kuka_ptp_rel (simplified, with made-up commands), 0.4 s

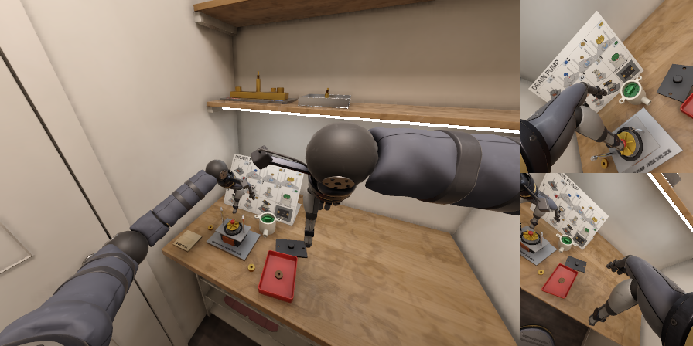R joints 116 15 -84 111 81 -96 95, 439 35 383, 0 0 -100, 100 0 0, 96, tips 15 -12 123, 21 106 124, 4 106 125, -13 107 122, -28 104 102. L joints 53 45 -34 86 55 -76 9, 646 315 193, 0 -1 -100, -97 23 0, 96, tips 15 10 124, 24 -104 125, 6 -105 126, -10 -40 66, -22 -39 59. Torso joints 774. Base. Camera 134 34 653, 81 33 -48, 38 -93 0

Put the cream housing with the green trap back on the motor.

L: PTP_REL {A1 5.53, A2 -12.90, A3 -5.85, A4 -10.16, A5 -16.75, A6 -1.15, A7 17.27}
